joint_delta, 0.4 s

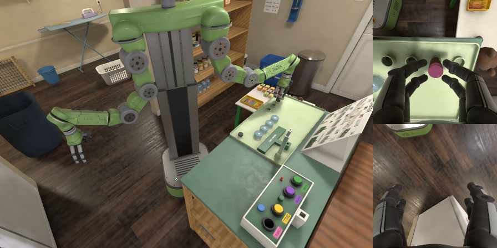R joints 75 -6 45 79 106 164 37, 188 -583 107, 0 0 -100, 100 -10 0, 126, tips 18 -74 147, 18 74 147, -18 74 147, -18 -74 147. L joints 96 25 27 50 135 127 -22, 22 726 68, 0 0 -100, -49 87 0, 30, tips 19 23 147, 18 -23 147, -18 -23 147, -18 23 147. Torso joints 696. Base. Camera 927 -115 853, -72 11 -69, 22 97 -8

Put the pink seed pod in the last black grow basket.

Rm500500500r500500500 L502504497497502496501483t500491500i500509500m500509500r500491500 B500500500
